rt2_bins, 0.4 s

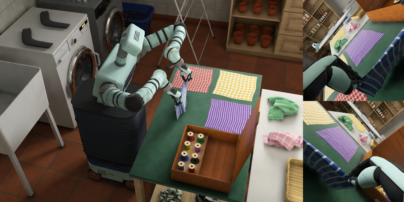R 482 -103 138, 0 1 -100, 100 -6 0, 0, tips 13 41 103, 17 52 105, 3 47 104. L 491 103 138, 0 0 -100, -100 5 0, 0, tips 12 -30 103, 18 -39 104, 5 -43 103. Base. Camera 851 -1495 1550, -25 67 -69, 95 30 -5

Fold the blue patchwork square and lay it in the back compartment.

0 128 128 157 128 128 128 255 128 128 128 128 128 128 128 128 128 128 127 157 128 128 128 255 128 128 128 128 128 128 128 128 128 128 128 128
